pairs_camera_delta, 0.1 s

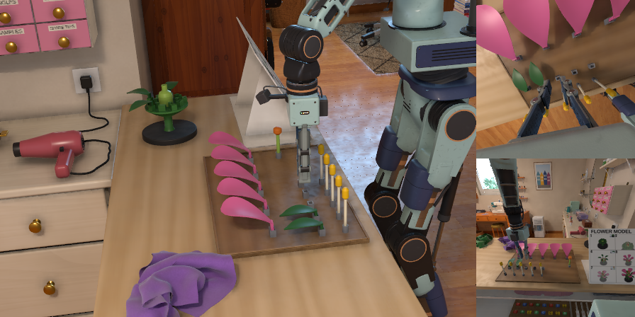R 141 25 1430, 6 90 43, -1 -43 90, 24. Base. Camera 1527, -7 -90 -42

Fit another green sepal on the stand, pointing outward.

position x=+22 y=+25 z=-26 rotation rx=-0.7 ry=-3.5 rz=-1.9 | base forward=+0 left=+0 turn_left=+0.0
